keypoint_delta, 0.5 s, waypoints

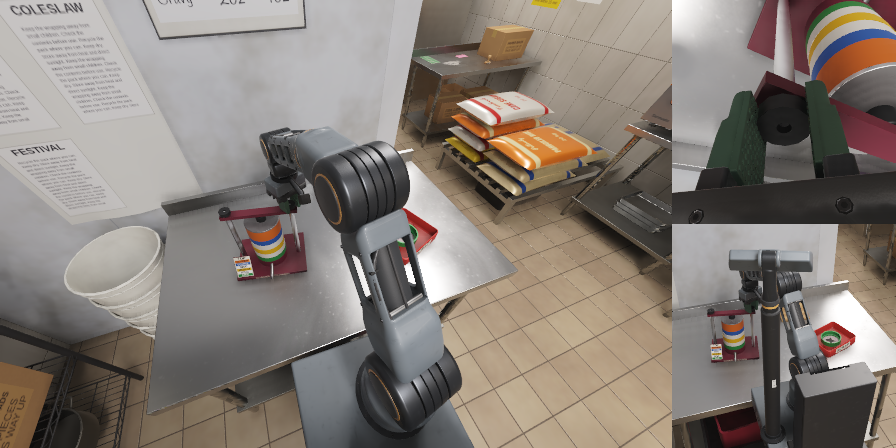R -134 500 522, 0 100 0, -69 0 -72, 29. Base. Head -18 48. Camera 747, 0 75 66, 100 0 0

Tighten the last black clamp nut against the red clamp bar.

R500500500509500505491500495 B500500500
